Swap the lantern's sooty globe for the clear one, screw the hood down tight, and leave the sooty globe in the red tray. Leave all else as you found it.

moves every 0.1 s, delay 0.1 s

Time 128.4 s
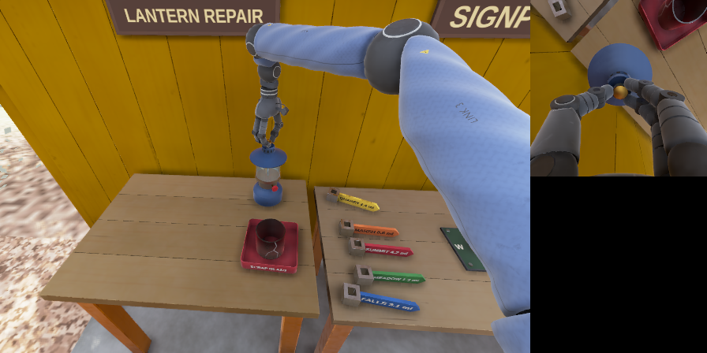C539 R503621457500600500423500436016t500480676i515518678m485519678e561525364

R499500497500548499500e493504500
R499500498500547500500e492503501
R499500498500547500500e494503500
R499500497501547500500e496502501
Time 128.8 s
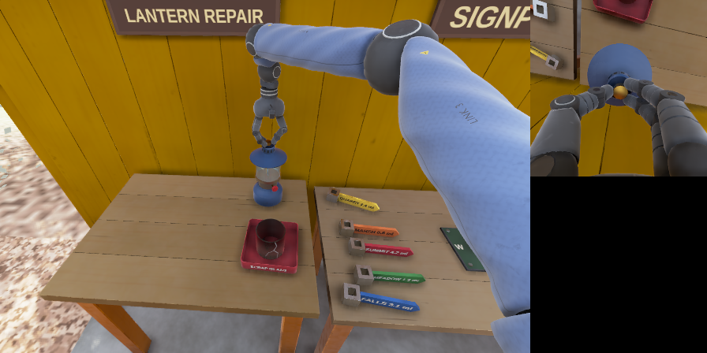C539 R503621457500600500400500501016t500480676i515518678m485519677e561526364

R499500497501547499500e495505501
R499500498500547500500e493505501
R498500498500547500500e494504500
R498500498500548500500e493505501
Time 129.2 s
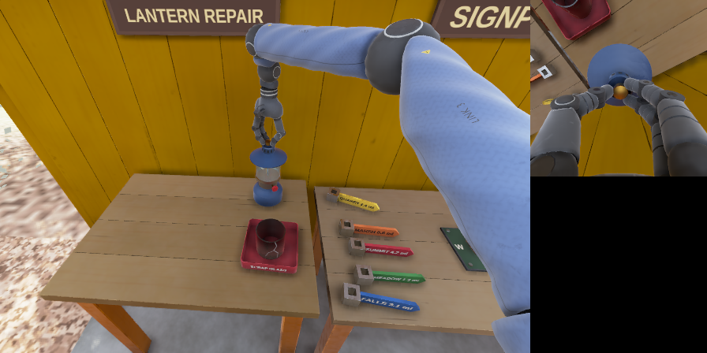C539 R503621456500600500424500565016t500480676i515518678m485519677e562525364

R498500498500548500500e493504501
R498500498501547500500e493503502
R498500498501547499500e493504501
R498499499500547500500e492505501
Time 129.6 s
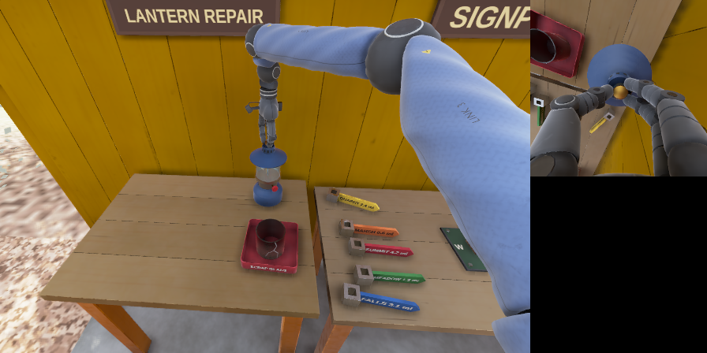C539 R503621456500600500485500599016t500480676i515518678m485519677e562525364

R498499499500547500500e491505501
R498499499500546500500e492502500
R499498499501532500500
R499498498500513500500
